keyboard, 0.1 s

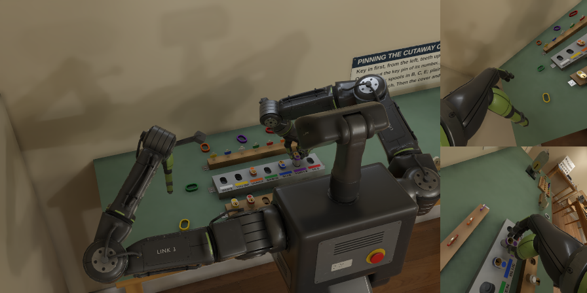R 207 1130 1354, -2 100 -1, 96 2 29, 14, tips 15 32 124, 24 60 125, 6 61 126, -10 42 56, -22 42 51. L -185 968 1090, 0 100 0, 29 0 -96, 96, tips 15 12 123, 24 -105 124, 6 -106 125, -10 -40 66, -21 -39 59. Base. Camera 1998, -2 63 78, 100 4 0

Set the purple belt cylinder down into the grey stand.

R> f2 x14
